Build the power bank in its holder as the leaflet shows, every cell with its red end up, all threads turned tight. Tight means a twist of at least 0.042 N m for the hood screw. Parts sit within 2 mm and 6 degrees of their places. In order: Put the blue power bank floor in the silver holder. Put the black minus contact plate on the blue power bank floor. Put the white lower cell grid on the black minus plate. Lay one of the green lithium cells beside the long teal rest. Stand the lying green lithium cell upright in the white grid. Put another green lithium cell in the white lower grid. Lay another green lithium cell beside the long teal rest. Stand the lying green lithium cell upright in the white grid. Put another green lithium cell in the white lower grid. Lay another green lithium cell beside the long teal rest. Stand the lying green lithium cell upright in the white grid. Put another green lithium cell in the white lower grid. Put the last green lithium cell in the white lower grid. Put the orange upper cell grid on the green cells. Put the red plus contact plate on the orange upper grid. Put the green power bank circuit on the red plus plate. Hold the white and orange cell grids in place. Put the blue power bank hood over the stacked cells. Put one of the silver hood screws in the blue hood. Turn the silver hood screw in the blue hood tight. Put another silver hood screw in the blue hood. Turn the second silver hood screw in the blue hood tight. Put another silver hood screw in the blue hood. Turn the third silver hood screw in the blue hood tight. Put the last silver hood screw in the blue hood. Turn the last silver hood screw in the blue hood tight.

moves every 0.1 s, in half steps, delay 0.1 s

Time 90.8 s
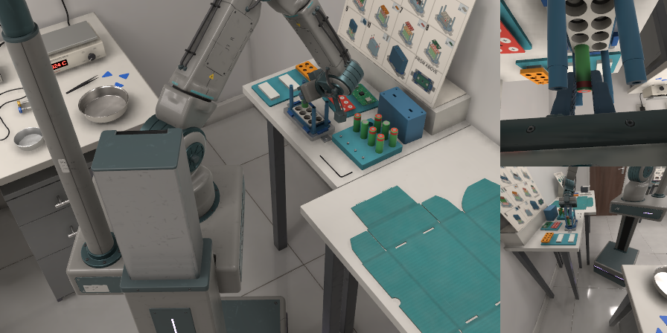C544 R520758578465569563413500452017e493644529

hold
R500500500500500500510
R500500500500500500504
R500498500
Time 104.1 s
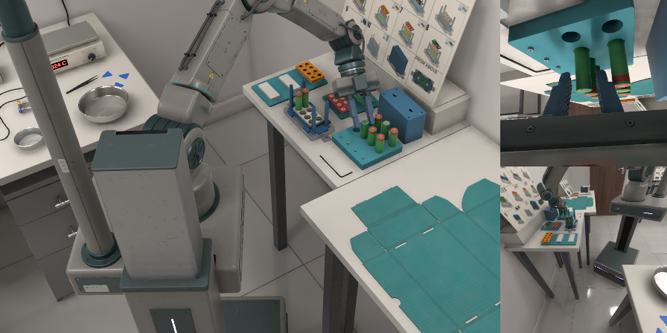C544 R555762547517571431597500524028e487665551

hold
hold
hold
R500498500
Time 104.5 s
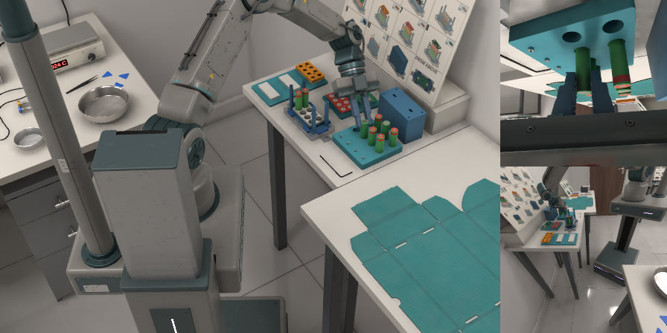C544 R555762547517571431597500524016e487665551

R500484500
R500470500e488482497
R498460501503498501500
R495456504507496501500
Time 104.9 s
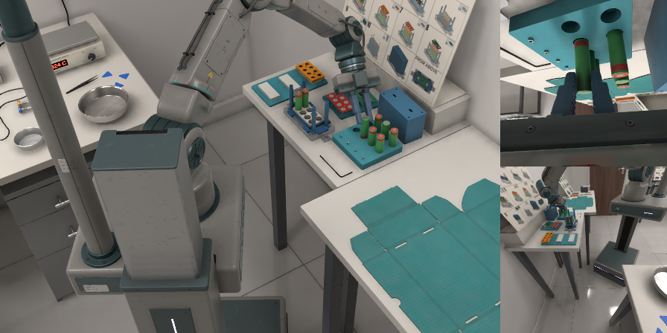C544 R555757547518571432597500525017e485662550

R490456516517492503500
R480464529526488508500
R473474541529484511500
R469482547529482511500
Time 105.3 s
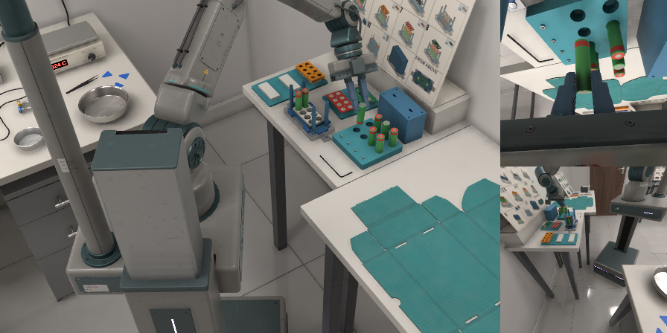C544 R552749552519582446595500533017e482649543

R466488551532484512500
R465492552533484513500
R466496551531484514500
R467498553531484514500
